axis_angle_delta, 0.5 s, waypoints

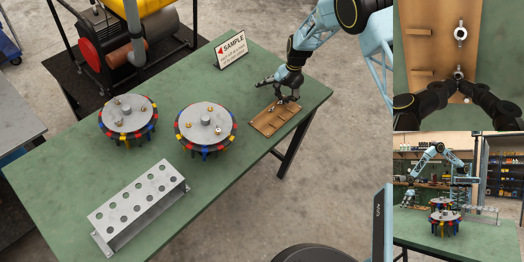R 464 -607 37, 0 0 -100, 89 -46 0, 0, tips 0 -14 175, 30 121 160, 0 9 177, -30 120 161. Base. Camera 499 382 1036, 21 -56 -80, -94 -35 0

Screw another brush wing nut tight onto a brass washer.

position: 3.0 3.6 6.8; rotation: -0.05 0.02 1.00 3.3; gripper: 0.0; thumb: 0.0 0.8 -0.4; index: 0.0 -1.5 1.0; middle: 0.0 -1.3 -0.5; ring: 0.0 -1.6 1.1
base: 0.0 0.0 0.0
